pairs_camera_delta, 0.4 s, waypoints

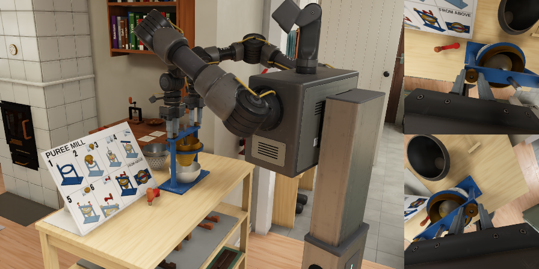R -29 -54 1538, -1 95 32, 77 -19 60, 29. L -116 -2 1384, -1 95 31, 54 -26 80, 27. Base. Camera 680, 1 -95 -32

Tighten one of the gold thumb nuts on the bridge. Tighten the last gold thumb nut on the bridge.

R: position x=+1 y=+0 z=+0 rotation rx=+0.5 ry=-37.3 rz=-12.4 grip=+19 | L: position x=+1 y=+0 z=+0 rotation rx=+0.5 ry=-36.9 rz=-12.2 grip=+22 | base forward=+0 left=+0 turn_left=+0.0
